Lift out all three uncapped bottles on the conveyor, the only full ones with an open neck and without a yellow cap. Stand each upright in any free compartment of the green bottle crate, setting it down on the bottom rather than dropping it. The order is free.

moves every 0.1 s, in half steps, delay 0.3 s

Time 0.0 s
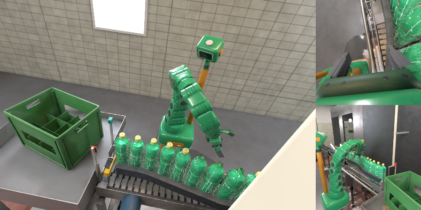C537 R606677395557582503484515402094e544606454

hold
R499496499499504501500
R494488497497508500495
R487478496494516500500
R477468494492526503496
R470462496490532501500
R466462494489532500496
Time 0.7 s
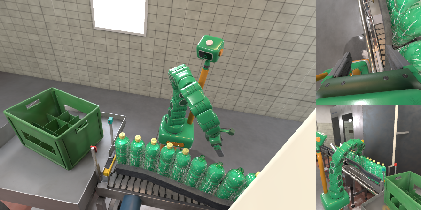C537 R605675394557582500479514403089e544605456

R462464493489532500500
R459464493487534499496
R458466494487534499500
R456470496489534497496
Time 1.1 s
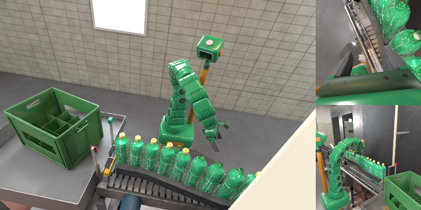C537 R598668393554582481458507410081e544600468

R456470493487534496500
R453470493486532494496
R453472490484532493500
R453476490486532491496
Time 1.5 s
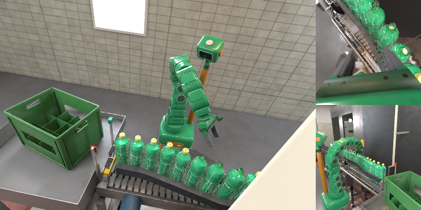C537 R590661391549578462438501421073e544597482

R451478484486532491500
R451480479484532490496
R460490469484530490500
R473502459484528490500
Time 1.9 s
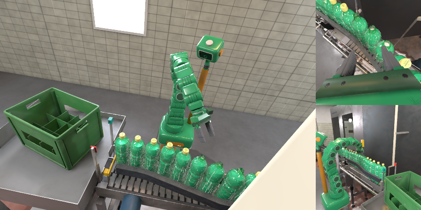C537 R579654389541570441419498441065e544596494

R487510462487522493500
R496510473492516494500
R501506484494510497500
hold
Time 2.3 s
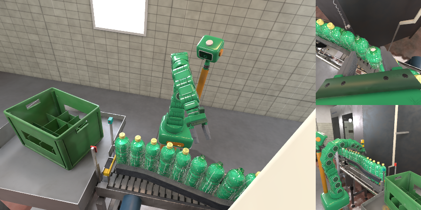C537 R571653382532559426408499460061e545598497

hold
R501502499
R503508494
R504518490
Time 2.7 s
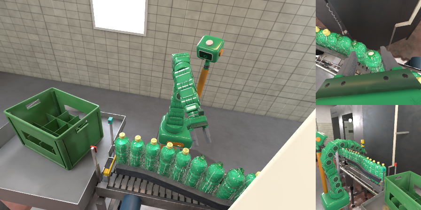C537 R571654379528556422406500466061e547599496

R507534479
R510546470
R510550468
R507546467
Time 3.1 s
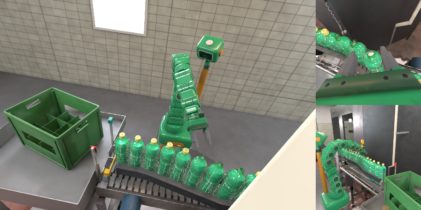C537 R572657377528556422406500466061e547599495

R507534476
R506520486
R501508493
hold
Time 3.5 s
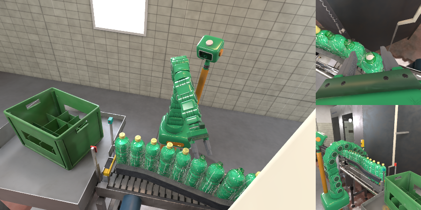C537 R574668370528556422406500466061e545603485

R500500500499500499460
R500500500499500499460
R500500500500500500460
R500500500501500501463
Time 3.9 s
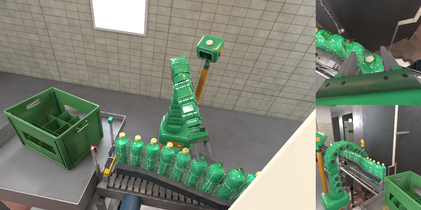C537 R574669368528556422406500466059e545604482

hold
hold
hold
hold
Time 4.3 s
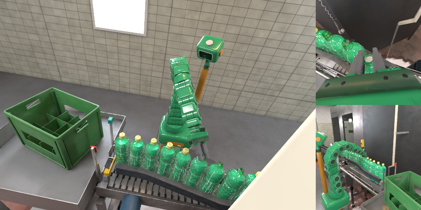C537 R574669368528556422406500466024e545605482

R500490500
R500476500
R500448500e507482516
R499424501
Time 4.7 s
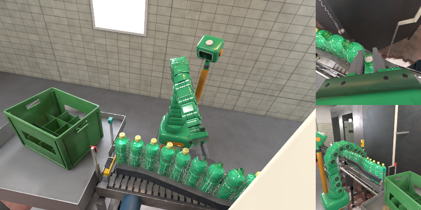C537 R574669368528556422406500466024e545605482

R497400503
R499386501
R500380503
R503382506
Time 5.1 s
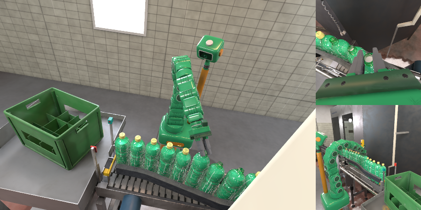C537 R574658369528557423406500466024e547601484

R506384514
R510382521
R511388528e513474527
R511390537
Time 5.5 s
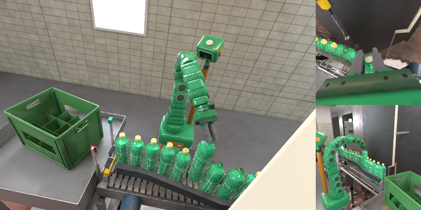C537 R575633369528557423406500466024e554593489

R507392544
R500394548496498499500
R490394552
R474402554497500500500
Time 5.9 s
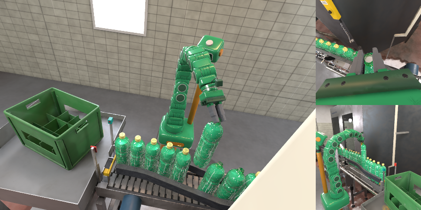C537 R577610377528557423406500466024e558586494

R455412554497506500500
R433422552497512500500
R412440548496518501500
R399452544496524501500
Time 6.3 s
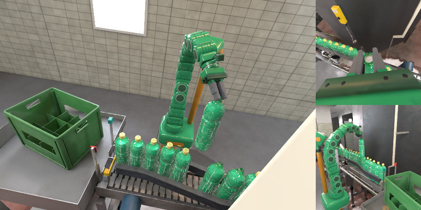C537 R573590388528557423406501466024e558581500

R394466538497528500500
R390476536499530499500
R387484534496530499500
R384486534496530499500
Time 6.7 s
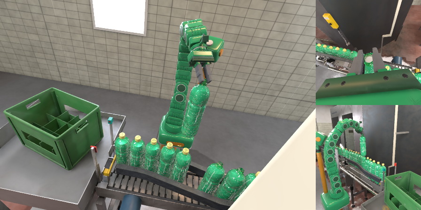C537 R554579398516557419402499480024e555579506

R384492534497530500500
R385496535499530499500
R385498535499530499500
R384500536499530499500
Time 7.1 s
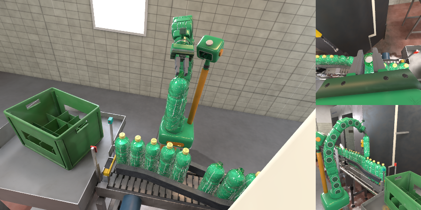C537 R532577404500556417400500500024e552579511

R384502536497530500500
R388504538497528500500
R388504541499528499500e469504506
R388504541499528499500
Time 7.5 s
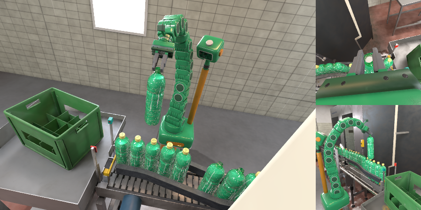C537 R504578412480556420403500524024e548579512

R391504541497526500500
R390506542497526500500
R390506542500524500500
R390506542500522500500
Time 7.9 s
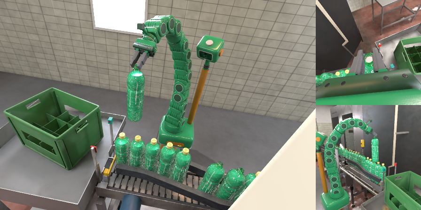C537 R480581420464557426410500543024e542580512

R391508541497522500500
R392508542496522501500
R392508545499520499500
R392508542500518500500
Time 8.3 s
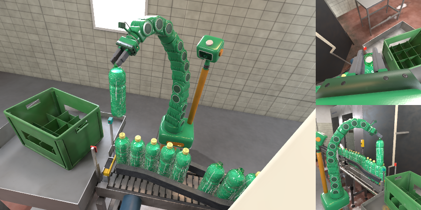C537 R456583428452557433419499558024e533581510

R391506541499518501500
R394506541497518503500
R401506539497516500500
R409502536497514500500
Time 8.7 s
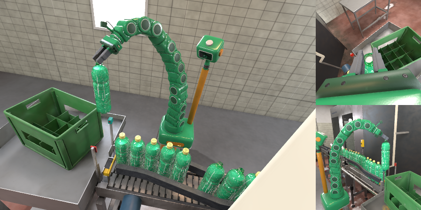C537 R432586437443557441428499569024e522583507

R419502529499510501500
R431502524499508501500
R449500520497508503500
R460502514
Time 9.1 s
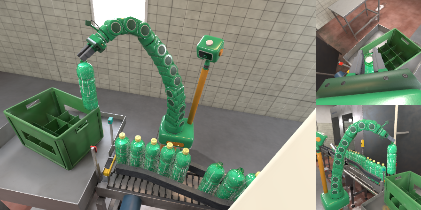C537 R414587444438557447435500576024e507588502

R472494511499504501500
R483494508
hold
R496496501
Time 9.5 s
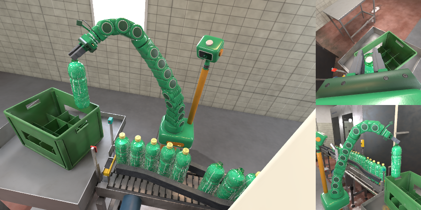C537 R401589448434556450439499579024e498592498

R503492503499500501500
hold
R500496500
R497502500
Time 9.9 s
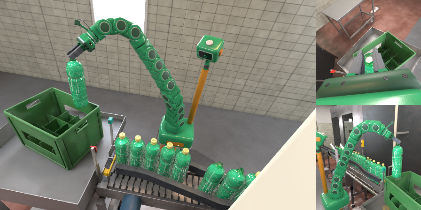C537 R399589450434556451440500580024e495593496

R492514497
R480528491
R472536489
R463542486
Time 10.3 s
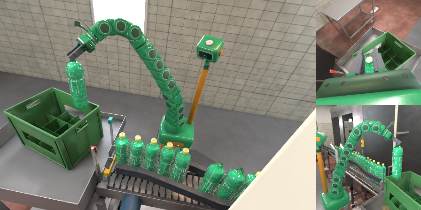C537 R398591449434556451440500580024e495593497

R456544484
R452544483
R449544483
R448546481
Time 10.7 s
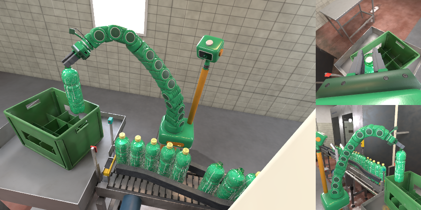C537 R390600446434556451440500580024e492596497

R452542483
R458542483
R462544487
R469546491
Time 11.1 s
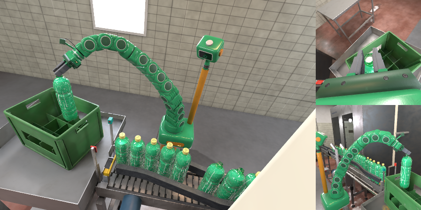C537 R379612441434556451440500580024e483603493

R477544494
R489544497
R497546500
R503546503
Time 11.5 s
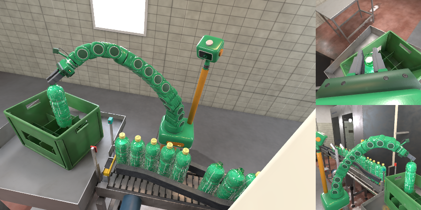C537 R371623438433556451440500580024e476609490

R503550503
R503548506
R503552503
R504566504
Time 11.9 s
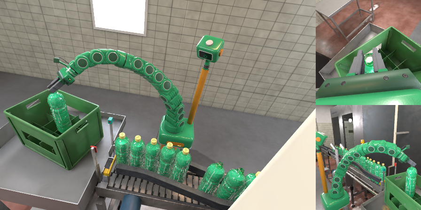C537 R369635437433556451440499580024e476611494

R503582503
R503580503
R504568501
R503548503
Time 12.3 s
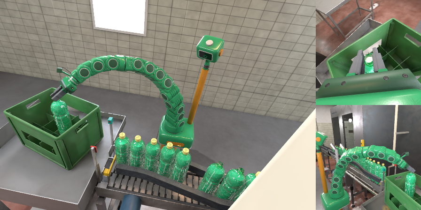C537 R369649438433556451440500580024e476614498

R503528503
R503516503
R501512501
R501506501
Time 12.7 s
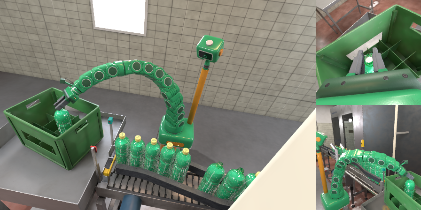C537 R369664437433556450440500580024e474619501

hold
hold
hold
R500508497501500499536
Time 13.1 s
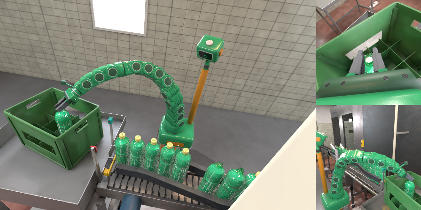C537 R369666438433555450440500580024e474620502

hold
R500504500500500500500
hold
R500500500
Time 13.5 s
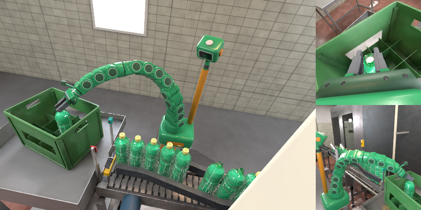C537 R370667437434556451440500580036e474620502

hold
R501492501
R504478501
R516456499
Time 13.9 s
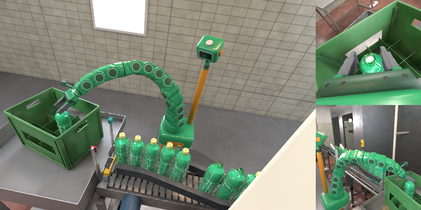C537 R370667438433556450440500580060e474620502

R535434496
R557426492500498500500
R578434485500494500500
R593450478501490499500
